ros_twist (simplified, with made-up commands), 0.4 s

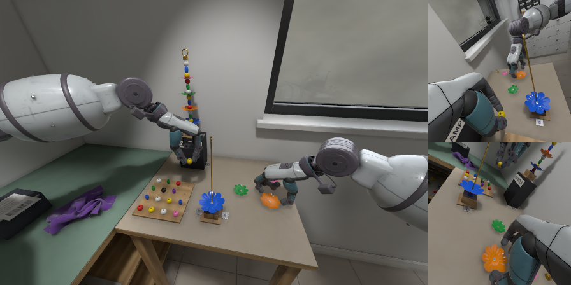R 657 -135 829, 0 0 -100, 49 87 0, 40, tips 22 17 145, 22 100 147, 9 54 93. L 647 170 972, -11 -7 -99, -54 84 0, 3, tips 22 -41 153, 24 -74 155, 9 -56 79. Base. Head 10 30. Camera 264 16 1267, 85 15 -50, 17 -99 0

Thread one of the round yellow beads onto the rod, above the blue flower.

right_twist: {linear: {x: 0.000, y: 0.000, z: 0.000}, angular: {x: 0.00, y: 0.00, z: 0.00}}
right_gripper: {position: 0.041}
right_thumb: {thumb_x: 0.000, thumb_y: 0.000, thumb_z: 0.000}
right_index: {index_x: 0.000, index_y: 0.000, index_z: 0.000}
right_middle: {middle_x: 0.000, middle_y: 0.000, middle_z: 0.000}
left_twist: {linear: {x: -0.043, y: -0.052, z: 0.216}, angular: {x: 0.02, y: 0.01, z: -0.24}}
left_gripper: {position: 0.000}
left_thumb: {thumb_x: 0.000, thumb_y: 0.000, thumb_z: 0.000}
left_index: {index_x: 0.000, index_y: 0.000, index_z: 0.000}
left_middle: {middle_x: 0.000, middle_y: 0.000, middle_z: 0.000}
cmd_vel: {linear: {x: 0.000, y: 0.000}, angular: {z: 0.000}}
head: {pan: 0.00, tilt: 0.00}
